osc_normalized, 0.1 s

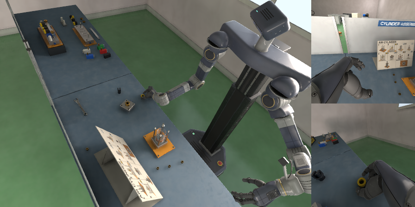R 393 -443 17, 47 -53 -71, -75 -66 -1, 24, tips 15 20 125, 15 74 126, 6 43 74, -10 40 66, -21 39 60. L 482 400 312, 11 -61 -79, -98 -18 0, 69, tips 15 -4 125, 24 -89 125, 6 -88 125, -10 -40 66, -21 -39 60. Base. Camera 999 371 1122, -44 -48 -76, -82 57 11

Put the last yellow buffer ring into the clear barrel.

[0.000, 0.000, 0.000, 0.000, 0.000, 0.000, 0.68, 0.000, 0.000, 0.000, 0.000, 0.000, 0.000, 0.000, 0.000, 0.000, 0.000, 0.000, 0.000, 0.000, 0.000, 0.000, 0.000, 0.000, 0.000, 0.000, 0.000, 0.000, -0.45, 0.000, 0.000, 0.000, 0.000, 0.000, 0.000, 0.000, 0.000, 0.000, 0.000, 0.000, 0.000, 0.000, 0.000, 0.000, 0.000, 0.000, 0.000]
